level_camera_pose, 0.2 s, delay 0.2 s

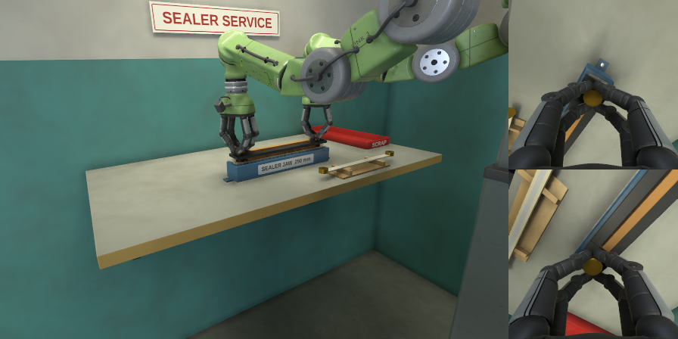R 193 200 937, 0 100 1, -95 0 32, 1, tips 19 -9 146, 18 8 147, -18 6 146, -18 -8 146. L -48 200 795, 0 100 0, -86 0 51, 0, tips 19 7 146, 18 -8 146, -18 -10 146, -18 9 145. Base. Camera 288, -1 32 95, 100 4 0
R548550484500600501405500532001t500500500i500500500m500500500r500500500 L488550449500600500414500551000t500500500i500500500m500500500r500500500 B500500500

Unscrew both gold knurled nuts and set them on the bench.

R548550484500600500416500446000t499506497i500486494m500488495r500512495 L488550449500600500406500465000t499494497i500509496m500509496r500493497
